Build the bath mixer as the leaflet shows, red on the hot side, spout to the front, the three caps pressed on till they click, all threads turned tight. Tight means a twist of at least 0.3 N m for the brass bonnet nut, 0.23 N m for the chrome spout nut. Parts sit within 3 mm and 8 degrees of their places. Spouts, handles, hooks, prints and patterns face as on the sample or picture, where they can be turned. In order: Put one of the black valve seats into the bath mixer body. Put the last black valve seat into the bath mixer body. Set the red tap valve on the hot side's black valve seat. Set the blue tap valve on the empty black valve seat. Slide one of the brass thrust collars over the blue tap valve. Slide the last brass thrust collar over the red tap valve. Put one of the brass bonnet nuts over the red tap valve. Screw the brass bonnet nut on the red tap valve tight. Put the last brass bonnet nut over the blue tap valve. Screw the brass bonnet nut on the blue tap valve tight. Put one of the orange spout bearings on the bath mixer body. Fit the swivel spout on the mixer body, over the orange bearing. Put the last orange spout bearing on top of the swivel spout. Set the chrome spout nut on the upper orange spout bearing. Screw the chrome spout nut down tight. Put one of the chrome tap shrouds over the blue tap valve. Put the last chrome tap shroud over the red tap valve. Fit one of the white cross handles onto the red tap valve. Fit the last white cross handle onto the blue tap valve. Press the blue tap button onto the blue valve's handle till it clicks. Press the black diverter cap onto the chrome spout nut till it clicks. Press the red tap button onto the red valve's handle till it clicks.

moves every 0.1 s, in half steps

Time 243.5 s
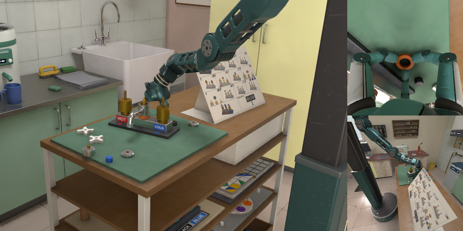C520 R486634608500600500600500497034t500474636i522512636m478512635e535550555

R499464497
R496440492
R492422487
R487412476
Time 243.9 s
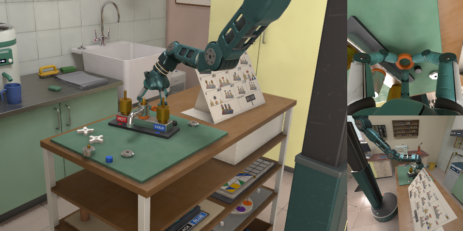C520 R485620606499600500600501497034t500474636i522512636m478512635e537555550

R482412466
R477418456
R471426450
R466438444
